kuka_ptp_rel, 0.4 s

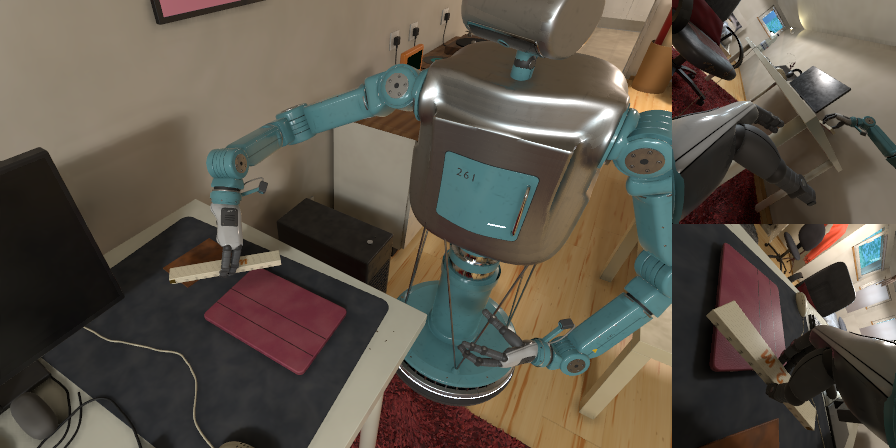R joints 37 62 -20 94 78 -59 -46, 563 -411 811, 23 -18 -96, 64 77 1, 29, tips 15 24 124, 21 67 126, 4 68 125. L joints 1 33 -45 74 -4 57 113, 293 97 660, -8 -98 17, -100 9 2, 96, tips 15 12 123, 21 -106 124, 4 -106 125. Torso joints 203. Camera 928 135 1432, -64 -44 -64, -57 82 0

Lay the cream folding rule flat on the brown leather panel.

R: PTP_REL {A1 2.14, A2 0.95, A3 3.56, A4 -17.96, A5 12.44, A6 -5.85, A7 -24.86}
R: GRIP(14.2)
